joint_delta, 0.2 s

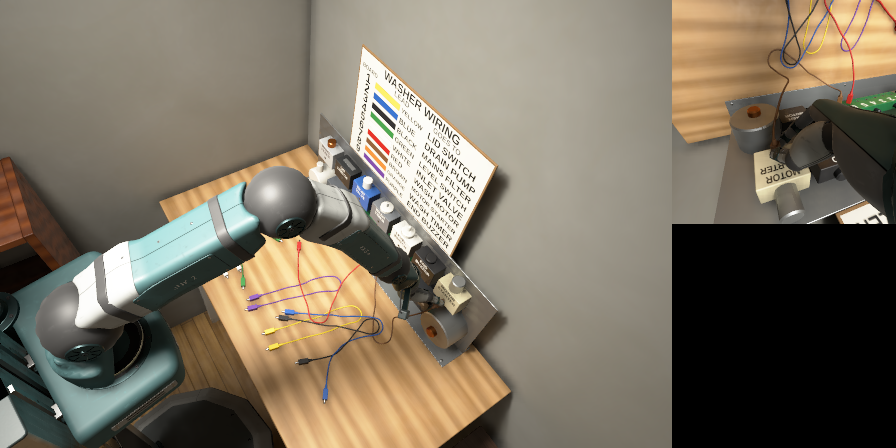R joints 21 57 91 -1 -137, 663 -274 187, 60 -68 -43, 5 57 -82, 0, tips 17 37 124, 17 55 125, 7 45 64. Torso joints 860. Base. Camera 110 -425 1134, 44 40 -80, 73 -68 7

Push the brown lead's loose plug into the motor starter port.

R500511475510499500t502524490i504475488m500500500 B500500500
